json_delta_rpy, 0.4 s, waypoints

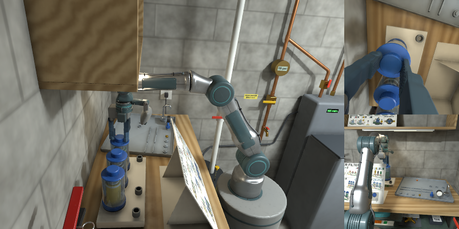R 552 294 191, 0 -1 -100, -94 -35 0, 41. Base. Camera 51 1014 720, 34 -84 -42, -91 -40 7

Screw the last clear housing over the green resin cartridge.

{"arm": {"position": {"x": 2.3, "y": 19.4, "z": 0.4}, "rotation": {"roll": 0.8, "pitch": 0.0, "yaw": -50.7}, "grip": 0.35}, "base": {"forward": -0.1, "left": -0.1, "turn_left": 0.0}}
